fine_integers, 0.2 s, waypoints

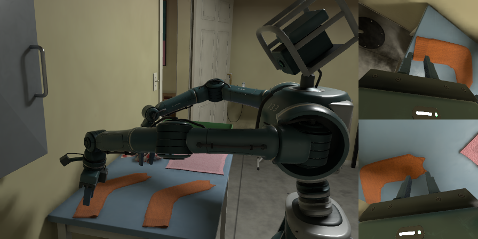R 592 -179 68, 8 8 -99, -66 -74 -11, 37. L 667 161 71, 24 -8 -97, 23 -96 14, 30. Base. Camera 189 956 561, 22 -94 -25, -97 -23 2
59204,-17862,6819,-28437,10830,-660,3652,66689,16080,7107,29854,3779,3556,3024,0,0,0

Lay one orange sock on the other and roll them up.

59300,-17885,6719,-28441,10817,-675,3652,66810,16154,7007,29853,3792,3560,3024,4,-1,1
